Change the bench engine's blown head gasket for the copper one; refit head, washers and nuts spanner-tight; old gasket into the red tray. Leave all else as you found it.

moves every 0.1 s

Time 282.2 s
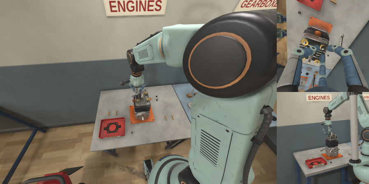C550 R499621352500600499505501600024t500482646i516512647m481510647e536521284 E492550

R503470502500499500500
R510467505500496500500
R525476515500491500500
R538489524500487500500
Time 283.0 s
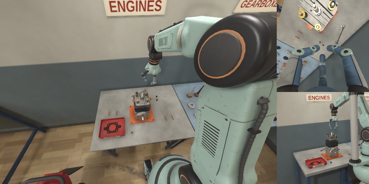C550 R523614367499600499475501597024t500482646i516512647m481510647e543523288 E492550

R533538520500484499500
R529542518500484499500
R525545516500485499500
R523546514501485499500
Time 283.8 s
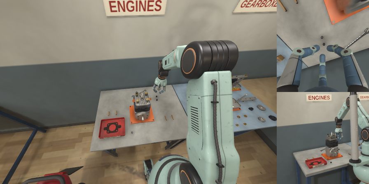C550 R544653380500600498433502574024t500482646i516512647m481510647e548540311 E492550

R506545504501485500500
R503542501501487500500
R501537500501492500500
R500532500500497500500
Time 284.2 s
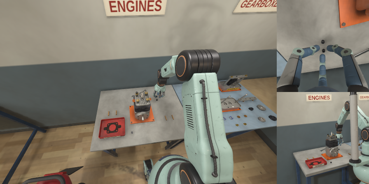C550 R546673382501600499420501560024t500482646i516512647m481510647e549549319 E492550

R500526500
R500521500
R500511500
hold
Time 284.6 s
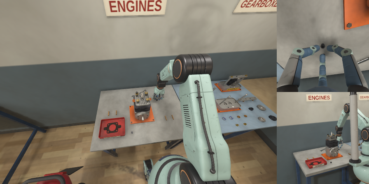C550 R546681382501600499420501560024t500482646i516512647m481510647e549555323 E492550

hold
R500500500
R500501500
R500505499
R500509499
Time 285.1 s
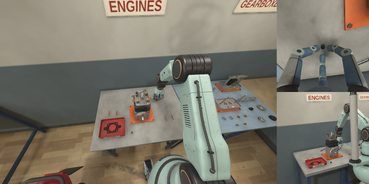C550 R546682381501600499420501560024t500482646i516512647m481510647e549555323 E492550

R500510500
R500508500
R500507500
R500506500
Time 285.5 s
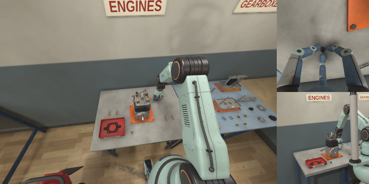C550 R546686381501600499420501560024t500482646i516512647m481510647e548558325 E492550

R500504500
hold
Ri498502500
Ri497503500m500499500
Rt500504501i496495500m505498500
Rt500504500
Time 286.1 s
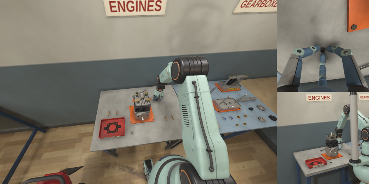C550 R546686382500600499420501560022t500482647i514512647m482509647e548558325 E492550

Rt500505500i497494500m505498500
Rt500505500i496496500m505498500
Rt500505500i496497500m505498500
Rt500505500i495497500m505498500
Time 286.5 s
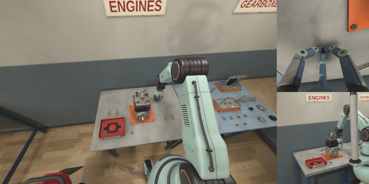C550 R546686382500600499420501560011t500488647i511507647m487507647e548558325 E492550

Rt500503498i495497497m505497497
R501500500t500508495i489493493m511494493
R501493500t500512492i484490488m517491489
R500482500t500513493
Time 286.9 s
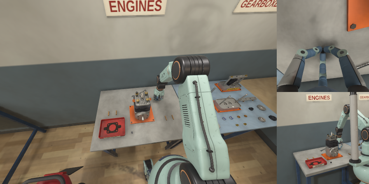C550 R546684381501600499420501560007t500489646i509506646m488506646e549557324 E492550

R500471500
R500463500i485491490
R499455499
R497449497
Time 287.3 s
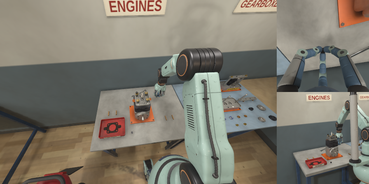C550 R546666381501600499420501560007t500489646i509506646m488507646e549548318 E492550

R494446495
R491445492
R488447490
R486448489500501501500
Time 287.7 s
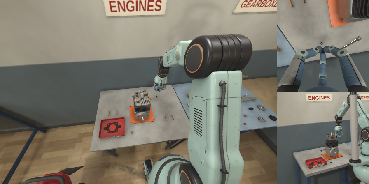C550 R542643377500600500420501560007t500489646i509506646m488507646e548535306 E492550

R485448488
R484447486499501500500
R482450484
R479454482
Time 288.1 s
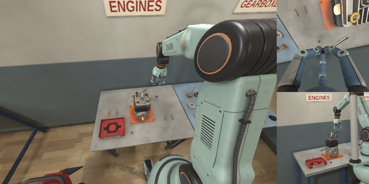C550 R534621371500600499421501561007t500489646i509506646m488507646e546525294 E492550

R474461479
R471469475
R469482473
R471495475499501500500
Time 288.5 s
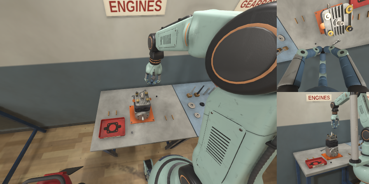C550 R522610360501600499421501561007t500489646i509506646m488507646e544519282 E492550

R475506480
R481513484500500501500
R489517491
R496517497
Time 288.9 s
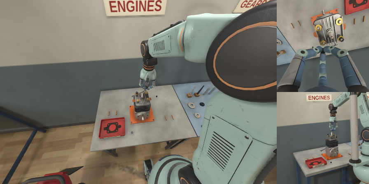C550 R515615354500600499421501562007t500489646i509506646m488507646e543518279 E492550

R500512500
hold
hold
hold
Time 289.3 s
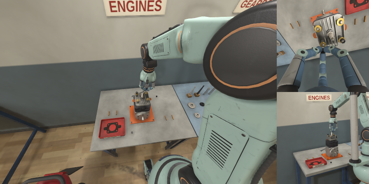C550 R515617354500600499421501562007t500489646i509506646m488507646e542519280 E492550

R500507499
R499514498500501500500
R499512499
R500507499
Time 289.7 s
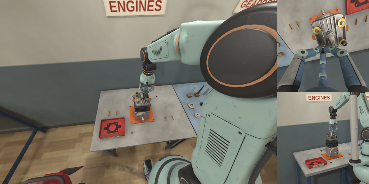C550 R515621354500600499422501563007t500489646i509506646m488507646e542519281 E492550

R501505499i485491491m516490490
R500504500500502500500
R500503501499516501500
R500501500500531501500
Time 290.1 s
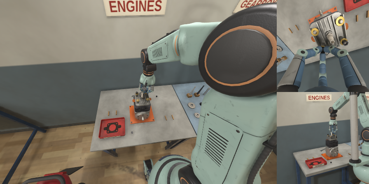C550 R515623354499600499433501574007t500489646i509506646m488506646e542520282 E492550

R500501500500539500500
R500501500500538500500
R501500500500523500500
R501500500500508500500
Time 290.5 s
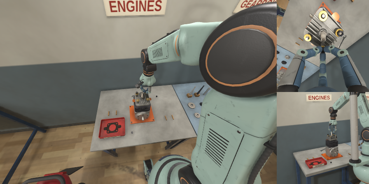C550 R515623354499600499470500595007t500489646i510506646m488507646e542520282 E492550

hold
hold
Rt500496499i502501499m497501499
Ri503502500m496502500
Rt500495499i504502500
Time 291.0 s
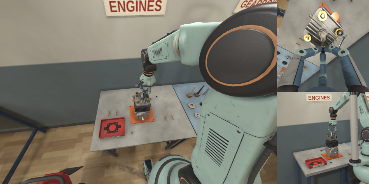C550 R515623354499600499470501595012t500487645i512507646m487507646e542520282 E492550

Rt500494500i503502500m496502500
Rt500496501i504502500
Rm499501500
Rt500499501
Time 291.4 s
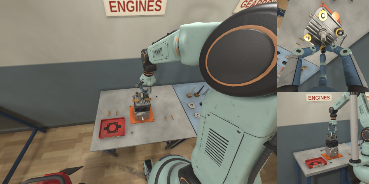C550 R515623354499600499470501595021t500482646i515509646m483509646e542520282 E492550

Rm500500501
hold
hold
R498500508
R495499514
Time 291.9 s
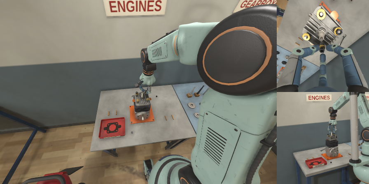C550 R514623356499600499470501595023t500480647i517509646m483509647e541520283 E492550

R489500506
R486500493t500504499
R496500483t500510497
R511500480t500505499
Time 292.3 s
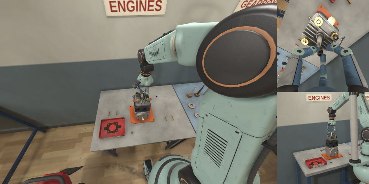C550 R512622352499600500470500595022t500484646i517509646m483514647e541520282 E492550

R520500488t500500501
R520500499t500497501m500491499
R513500514m502496499
R505501524t500498500
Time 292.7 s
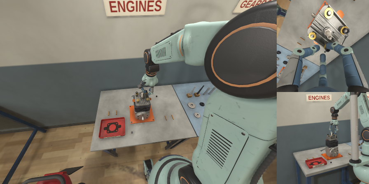C550 R518623354499600499470501595025t500482647i524504647m483510647e543519281 E492550

R494501521i493504499
R484501509i492504499
R479500496
R479500487t500505499i500499500
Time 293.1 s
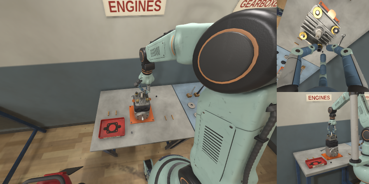C550 R512623356499600499470501595025t500477648i517510647m483511647e540521285 E492550

R493500482t500510496
R511500481t500506498
R521499489t500500499m500498500
R520500499t500497501m500492499
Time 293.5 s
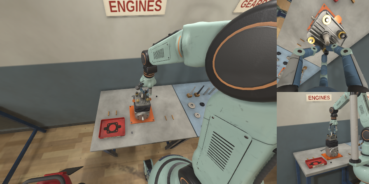C550 R516623350499600499470500595022t500484645i517509647m482513648e542518279 E492550

R513500513
R505501524t500498501
R494501521i495504500
R484501510i494504500
